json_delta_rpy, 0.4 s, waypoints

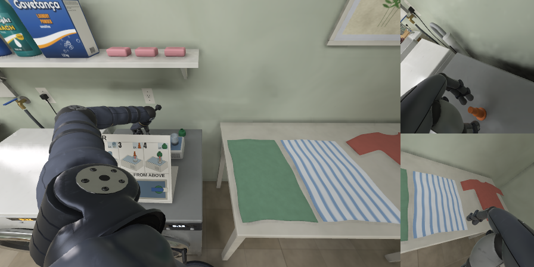R 520 -264 385, 0 0 -100, 100 0 0, 96, tips 15 -12 123, 24 105 124, 6 106 125, -10 40 66, -21 39 60. L 366 746 50, 0 0 -100, 30 -95 0, 36, tips 15 -20 125, 24 -70 126, 6 -71 125, -10 -40 66, -21 -39 59. Base. Head 42 42. Camera 112 56 645, 55 50 -67, 67 -74 0

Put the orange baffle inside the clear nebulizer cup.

{"right": {"position": {"x": 0.0, "y": -0.3, "z": -0.1}, "thumb": {"thumb_x": -0.1, "thumb_y": 0.3, "thumb_z": 0.1}, "index": {"index_x": -0.8, "index_y": 0.3, "index_z": -0.1}, "middle": {"middle_x": -0.1, "middle_y": 0.0, "middle_z": 0.0}, "ring": {"ring_x": -0.7, "ring_y": -0.1, "ring_z": 0.1}, "little": {"little_x": 0.7, "little_y": -0.7, "little_z": 0.3}}, "left": {"position": {"x": 0.2, "y": -0.1, "z": -0.6}, "grip": 0.22, "thumb": {"thumb_x": 0.1, "thumb_y": -7.5, "thumb_z": 0.0}, "index": {"index_x": 0.0, "index_y": 9.9, "index_z": 0.0}, "middle": {"middle_x": 0.2, "middle_y": 8.2, "middle_z": 0.0}, "ring": {"ring_x": -0.1, "ring_y": 0.1, "ring_z": 0.0}, "little": {"little_x": 0.3, "little_y": -0.1, "little_z": 0.0}}, "base": {"forward": 0.1, "left": 0.0, "turn_left": 0.0}}
